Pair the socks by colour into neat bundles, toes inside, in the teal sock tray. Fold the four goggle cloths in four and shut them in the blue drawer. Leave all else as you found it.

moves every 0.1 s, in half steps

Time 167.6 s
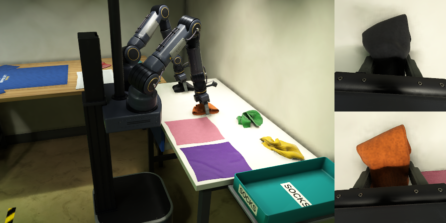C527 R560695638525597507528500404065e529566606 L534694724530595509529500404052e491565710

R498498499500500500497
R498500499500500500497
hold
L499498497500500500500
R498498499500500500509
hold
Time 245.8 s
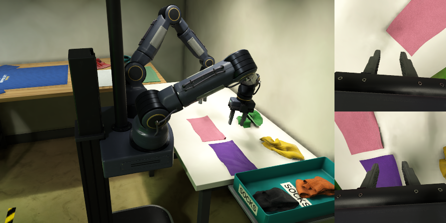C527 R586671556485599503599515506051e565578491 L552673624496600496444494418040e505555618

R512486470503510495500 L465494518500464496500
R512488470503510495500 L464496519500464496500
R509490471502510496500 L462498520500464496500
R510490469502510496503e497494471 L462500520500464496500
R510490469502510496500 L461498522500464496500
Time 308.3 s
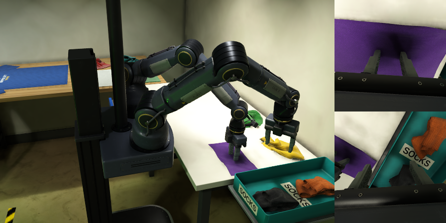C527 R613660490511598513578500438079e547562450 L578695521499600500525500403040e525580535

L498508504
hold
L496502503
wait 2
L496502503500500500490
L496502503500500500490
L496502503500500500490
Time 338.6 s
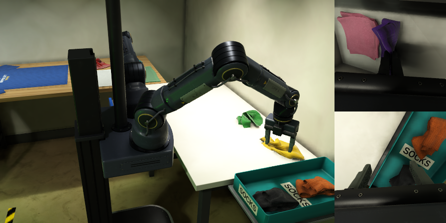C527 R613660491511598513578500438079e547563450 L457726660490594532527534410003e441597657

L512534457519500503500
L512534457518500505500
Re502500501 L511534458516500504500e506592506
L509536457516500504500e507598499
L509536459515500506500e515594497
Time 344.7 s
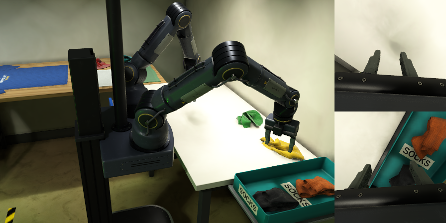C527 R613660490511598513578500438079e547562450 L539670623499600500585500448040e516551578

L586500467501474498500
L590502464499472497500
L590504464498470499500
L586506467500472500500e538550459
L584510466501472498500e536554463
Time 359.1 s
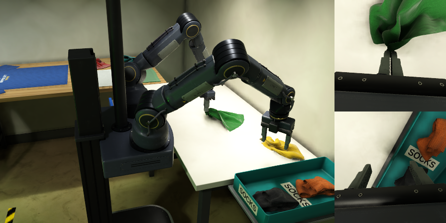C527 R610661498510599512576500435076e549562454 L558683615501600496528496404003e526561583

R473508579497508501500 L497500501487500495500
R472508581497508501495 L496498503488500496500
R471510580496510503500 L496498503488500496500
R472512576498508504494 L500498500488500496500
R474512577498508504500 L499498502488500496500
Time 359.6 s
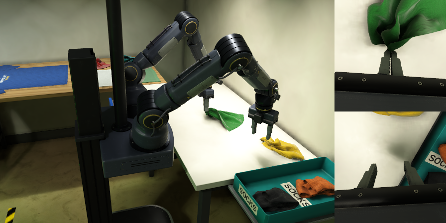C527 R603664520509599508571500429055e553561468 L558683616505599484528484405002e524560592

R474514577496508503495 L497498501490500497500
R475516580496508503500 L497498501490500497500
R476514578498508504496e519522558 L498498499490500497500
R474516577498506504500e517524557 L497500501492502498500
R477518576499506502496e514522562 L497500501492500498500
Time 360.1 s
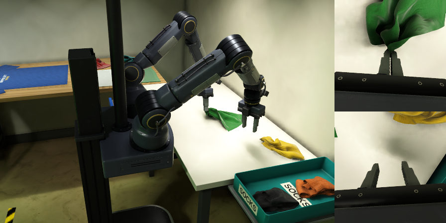C527 R597669541506600505565500424046e557565485 L558683616507597476527475407002e522561599

R477520576499508502500e512524566 L498498499492500498500
R477520576498508504496e509530567 L498498499493500496500
R477522576498506504500e508534566 L498498499493500496500
R475524575499506502496e505536566 L498498499494500499500
R476526573499506502500 L500498500494500499500
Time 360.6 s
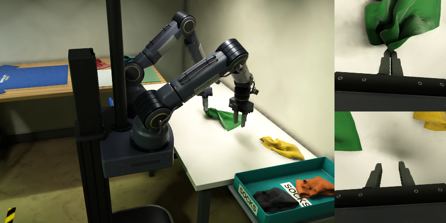C527 R591675561504600502560500420034e559573503 L558683616509595469527468409002e521562603

R479528573498506504496 L498500499494500499500
R481528574498506504500 L497498501495500497500
R481528569499506502500 L497498501495500497500
R484524555499504502500
R488518539499502502500 L499498497498500499500
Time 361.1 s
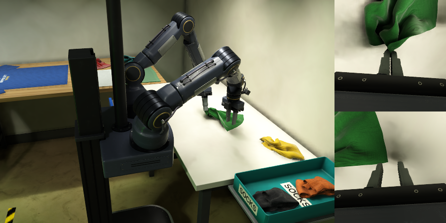C527 R585683582501600500555499417030e558584520 L558683617511593464526463411002e521563606

R494508519
R497500505501500498497
hold
hold
hold
hold
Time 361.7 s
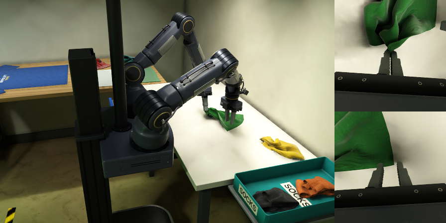C527 R585685585501600500555499417027e557586523 L558683616511593464526462411002e521563606

hold
R497498496
L500498496
R500498496
hold
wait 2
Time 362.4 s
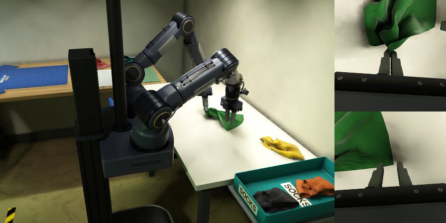C527 R585684585501600500555499417027e557586523 L558683616511593464526462411002e521563606

R492508502500498500500
R485520506500494500500
R483532507500492500500
R486540504500494500500
R492534502
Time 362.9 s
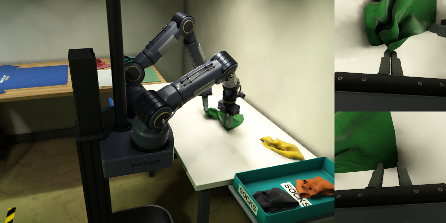C527 R582691586501600499559499419027e557590525 L558683616511593464526462411002e521563606

R496524498
R499516497
R499510497
R498504499
L499500497
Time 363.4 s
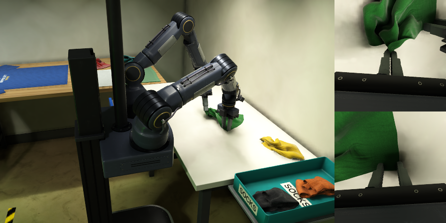C527 R582695587501600500559499419027e557592526 L558683616511593464526462411002e521563606

hold
hold
R499504497500500500490
R499504497500500500490
R499504497500500500490
hold
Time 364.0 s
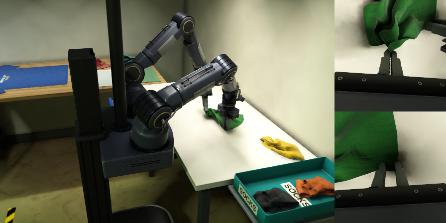C527 R582695587500600500559500419018e557592526 L558683616511593464526462411002e521563606

R497504496500500500495
hold
hold
hold
hold
hold
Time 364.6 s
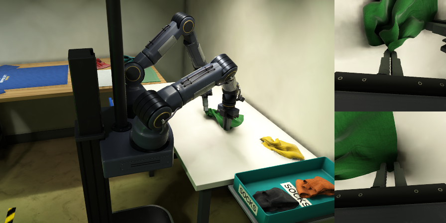C527 R582695587500600500559500419014e557592526 L558683616511593464526462411002e521563606

R497504496498500499493
R497504496498500499493
R497504496500500500495
hold
hold
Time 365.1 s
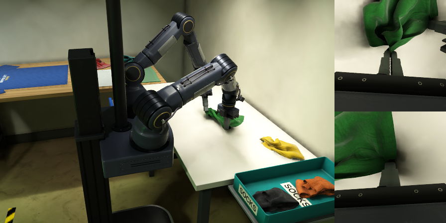C527 R582695587501600500559500419000e557592526 L558683616511593464526462411002e521563606

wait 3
R497498496501500503500 L498496499
R497490496503502504500 L501494498
R499476497505504503500 L503492499
R497464496509508505500 L503490499
R496456491512512507500 L507486499
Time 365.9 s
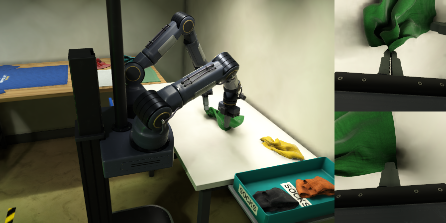C527 R582691586498600504556505417000e558589523 L558682616511593464526462411002e520562606

R495452484516514509500e519472449 L514482499502500501500
R495452477518516510500 L519480499504500502500
R494458469517518511500 L520482497504500502500
R494466474513516509500 L515484497504500500500
R495478479509510505500 L511488497
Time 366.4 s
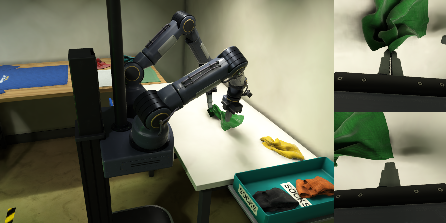C527 R581679581491598519542521412000e562580508 L563677616510594467527465410002e521561602

R496488486505504503500
L501498498
R498500499500500500500
hold
L498498499
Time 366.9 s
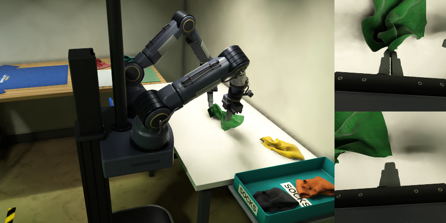C527 R580678579490597522540524412000e562579505 L564677616510594467527465410002e521561602

hold
R498498499500498500500
R498498499499492497500
R501498498496484495510
R500500500494474494508
R500500500492470493510
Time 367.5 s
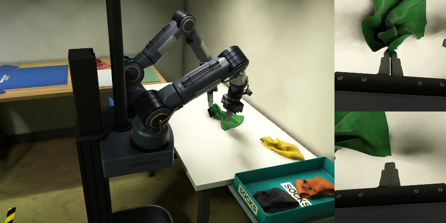C527 R581678579491598518552520417000e562580506 L564677616510594467527465410002e521561602

R500500500493470492500
R500500500495468493503
R502500501495468493500
R502502501495470493511
R499502502494470494500
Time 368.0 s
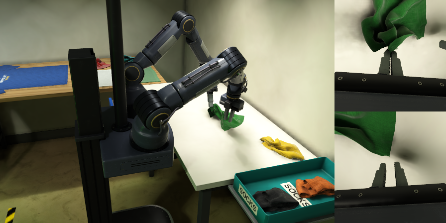C527 R581679580493599510573512433017e561581510 L564677616510594467527465410002e521561602

R499502502496468495504
R500504500496468495500
R502504501497468494504
R501502503497468494500
R501504503496468495504
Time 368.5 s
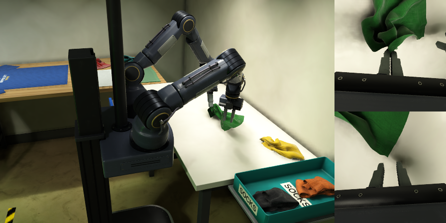C527 R582680581496600504590506457025e561584513 L564677616510594467527465410002e521561602

R501504503497468496500
R501504503497468496504
R501504503497468496500e504516505
R500506504499468497504
R501506503499468497500
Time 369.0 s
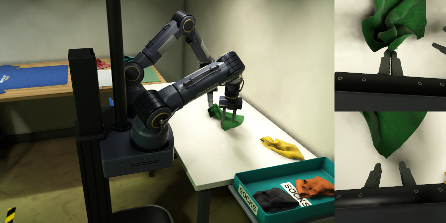C527 R582682582499600501599501490037e562587515 L564677616510594467527465410002e521561602

R501506503499468497503
R500506504499468497500
R500506504499468497500
R499506506501470498500
R500508509500470500500
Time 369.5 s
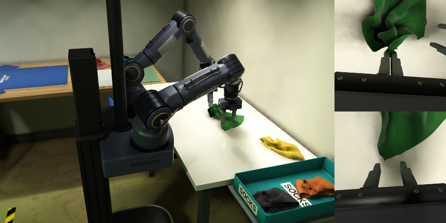C527 R583684584501600500598499520040e562590517 L564677616510594467527465410002e521561602

R501510512500468500500
R500512513500468500500
R500514513500468500500
R498522512500470500503
R498528508500480500500
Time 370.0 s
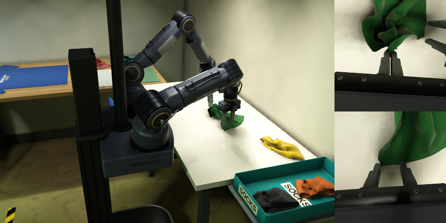C527 R583688588500600499587500549040e562596520 L564677616510594467527465410002e521561602

R498530504500488500500
R500526500
R499522497501498498503
R498516499
R498508499502500501497
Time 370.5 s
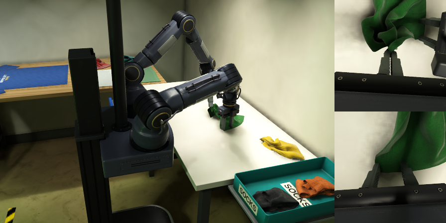C527 R583695589501600499584500554043e562600522 L564677616510594467527465410002e521561602

hold
R499504497500502500500
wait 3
R497504496500500500503
hold
hold
R499504497500500500490
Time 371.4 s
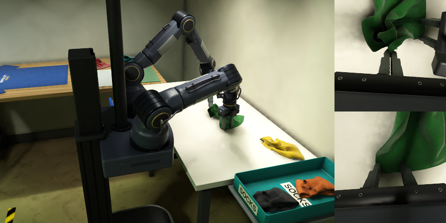C527 R583695589500600500584500554043e562600522 L564677616510594467527465410002e521561602

R499504497500500500490
R497504496500500500490
R497504496500500500490
R497504496500500500495
hold
hold
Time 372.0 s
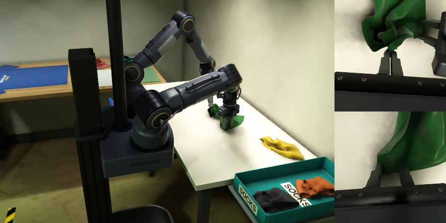C527 R583695589500600500584500554033e562600522 L564677616510594467527465410002e521561602

hold
hold
hold
R499504497500502500490
R499504497500502500490
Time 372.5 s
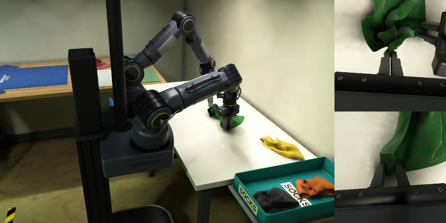C527 R583695589500600500584500554018e562600522 L564677616510594467527465410002e521561602

R497504496500500500496
hold
hold
hold
hold
hold
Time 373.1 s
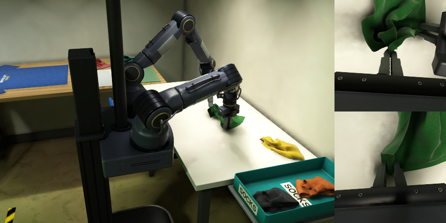C527 R583695589500600500584500554014e562600522 L564677616510594467527465410002e521561602

R499504497498500499493
R499504497498500499493
R497504496500500500495
R497504496500500500495
R497504496500500500495
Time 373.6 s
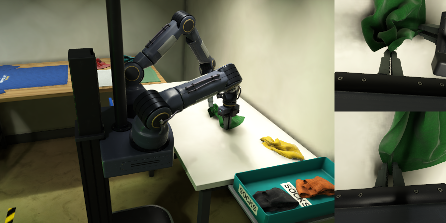C527 R583695589500600500584500554009e562600522 L564677616510594467527465410002e521561602

hold
hold
R497498496500502500500
R496490498500504500500 L501498498
R498478499500504500500e501494494 L503496499
R499468497500506500500e502490492 L503494499
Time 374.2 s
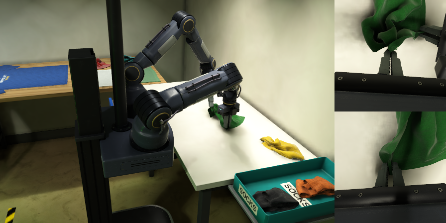C527 R583692589500600500586500552009e562599521 L565676616510594467527465410002e521561602

R500460491500510500500 L504492500
R499454486500510500500 L507492499502500501500
R499454477500512500500 L508490498
R500458470500512500500 L508490498502500501500
R501460464500512500500 L508490498504500500500
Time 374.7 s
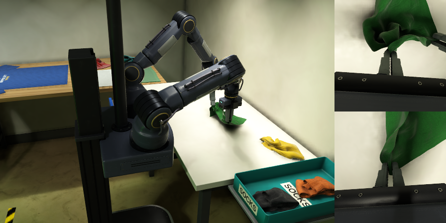C527 R583682584501600500590499543009e563590516 L567674617509594468527467410002e521561600

R500466462500510500500 L508490498
R500476466500508500500 L505492498
R500484475499506502500 L504494497502500501500
R499490486 L501496498
hold
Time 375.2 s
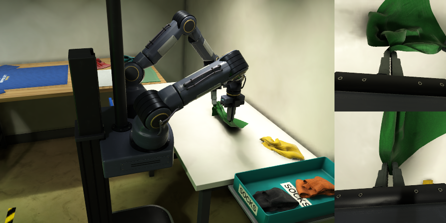C527 R584676577500600499593500537009e563584509 L569673616509595470527469409002e522560599

hold
hold
hold
R499496497 L499496497
R500484491501502498500 L502486492
R501468482501506498500 L505472487503500499500e497490476
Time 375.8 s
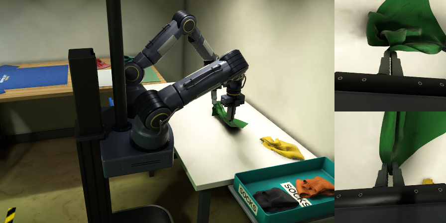C527 R584674576501600500593500536009e563582508 L569672616509595470527469409002e521560598

R502450471500508500500 L509456480506500501500e492480464
R504436463500508500500 L513444473e485476465
R505432462499508502500 L513438471504500502500
R505430462499506502500 L512436470504500502500
R507432463500504500500 L510436469
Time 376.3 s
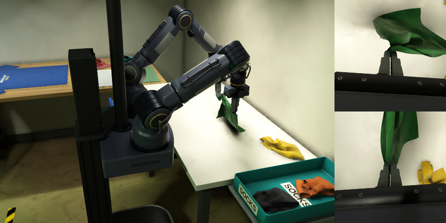C527 R585658567500600500596500529002e560572498 L572657609508596474528473408002e516553589

R509430462 L511434467502502501500
R507432463e489474462 L509434466
R508432461e489476462 L508434464
R509432462 L507434465
R508434464 L509434466
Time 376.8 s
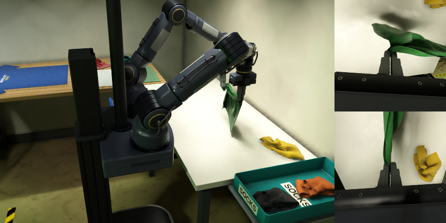C527 R588639557501600500596499528002e555563488 L576639600507597475527474407002e509546583

R506448472 L505448473
R504462480 L504460480
R501480489 L501480489
L499494497
hold
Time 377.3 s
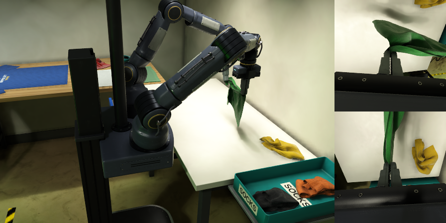C527 R589630553500600500596500528002e553560484 L577630595507597475527474407002e506544581

hold
hold
hold
L496498500
R496500500
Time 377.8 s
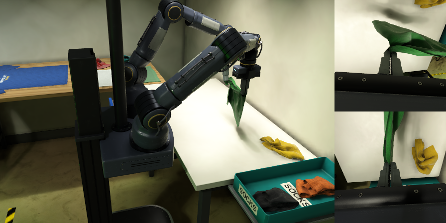C527 R589631553500600500596500528002e553560484 L577630596507596475527474407002e506544581

L497498501
R498498499
L497500501
hold
hold
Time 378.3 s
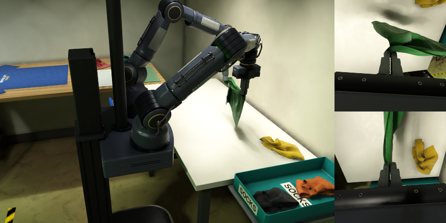C527 R589631553500600500596500528002e553560484 L577631596507596475527474407003e506544581

hold
hold
hold
hold
hold
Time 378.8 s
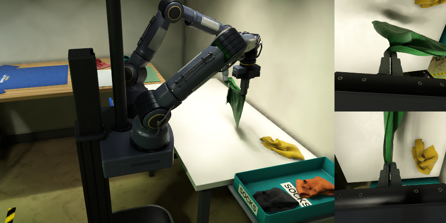C527 R589631553500600500596500528002e553560484 L577631596507596475527474407003e506544581

hold
L498498499501498498540
L498498499501498498540
L497498501500500500540
L497498501500500500540e508504493
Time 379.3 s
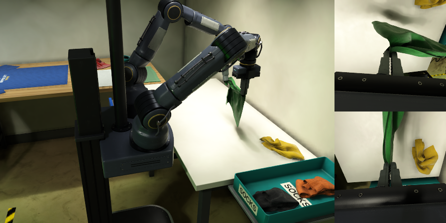C527 R589631553500600500596500528002e553560484 L577630596508597475527474407009e506544581

L498498499500500500536
hold
hold
hold
hold
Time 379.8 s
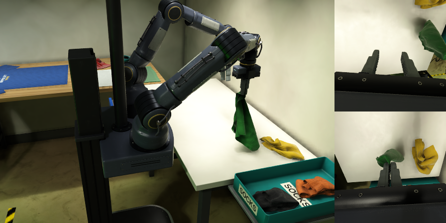C527 R589631553500600500596500528002e553560484 L577630596507597475527474407045e506544580

hold
hold
hold
hold
R495490504 L495488504
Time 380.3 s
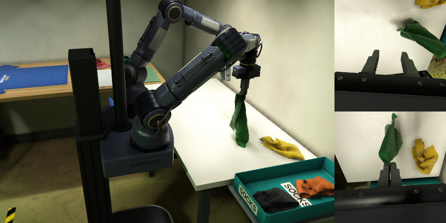C527 R589631553500600500596500528002e553560484 L577630596507597475527474407045e506544580

R493482508500498500500 L495476509
R491472513500496500500 L492464514
R490466518500496500500 L488456518
R489462521500494500500 L487454525
R484462525500492500500 L484460530
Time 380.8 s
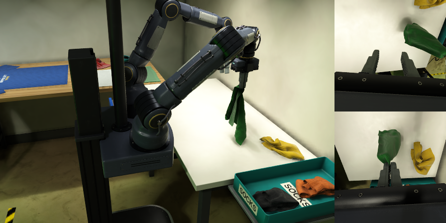C527 R587623557500600500595500532002e552558487 L575621600508597475527474407045e502542582

R482460533500488500500 L480472541502502501500
R480460541500484500500 L474484552502508501500
R478464545500482500500 L468494562504516500500
R475468546500480500500 L464498567506526501500
R475472541500480500500 L466500563508530502500e505506521
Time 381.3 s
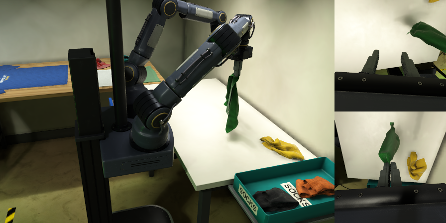C527 R582613568500600500589500546002e550559497 L567617616504597477516477404045e499541589

R481478535500482500500 L470500555509530500500e506506515
R484482530500484500500 L472500548509532500500
R483486527500486500500 L472500544506530501500
R484486525501486498500 L474502540506530501500
R487488525501484498500 L473502538505532498500
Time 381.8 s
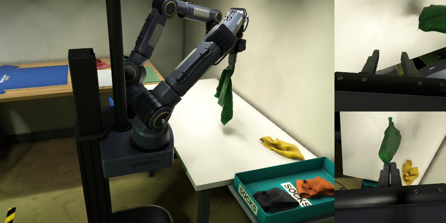C527 R578608577500600500581500559002e548560505 L560618630498599484487483402045e499542594

R486490522500484500500 L474500531505532498500
R485492519500486500500 L476502528503530499500
R488494518500488500500 L478506524502530496500
R488496518500488500500 L477508522502530496500
R487496516500486500500 L476514519503532495500
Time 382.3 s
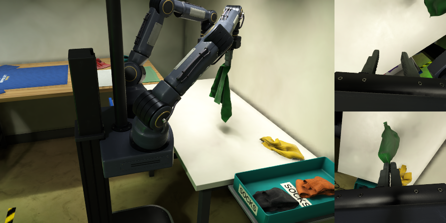C527 R575607583500600499573500568002e547562511 L554619637496599487461486409045e496542599

R490496515500488500500 L477520517501532494500
R491498513500490500500 L477522517501530494500
R491498513501488498500 L476526514500530491497
R490496510503488499500 L478530511500530491500
R490496510502490501500 L479534509501530489500e491500509
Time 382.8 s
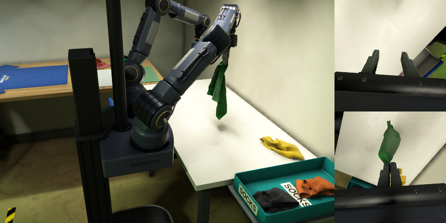C527 R572606588501600500564500577002e546563515 L548627643499599488432491427043e491541603

R493498508500492500500 L480536507499528488500
R493498505500492500500 L479536505497530489500
R494496503500492500500 L481536501497530489500
R494498503500492500500 L482538499499528488500
R496498500500494500500 L485530499499522490500
